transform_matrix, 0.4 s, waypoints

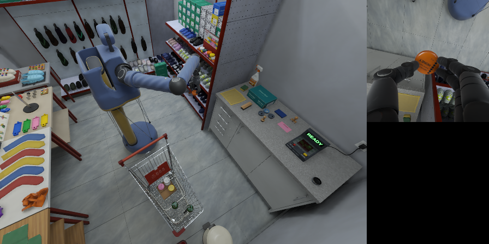R 662 -476 1141, 3 0 -100, -10 99 0, 41, tips 0 -32 177, 15 31 178, -15 31 178. Base. Camera -86 -1427 2178, 33 51 -80, 85 -52 2
matrix: -0.994 -0.102 0.033 0.662 -0.102 0.995 0.002 -0.476 -0.033 -0.002 -0.999 1.141; gripper: 0.041; thumb: 0.000 -0.032 0.177; index: 0.015 0.031 0.178; middle: -0.015 0.031 0.178
base: 0.000 0.000 0.000

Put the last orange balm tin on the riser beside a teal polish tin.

matrix: -0.994 -0.102 0.037 0.659 -0.102 0.995 0.002 -0.476 -0.037 -0.002 -0.999 1.143; gripper: 0.026; thumb: 0.000 -0.020 0.173; index: 0.015 0.021 0.175; middle: -0.015 0.021 0.175
base: 0.076 0.077 0.232
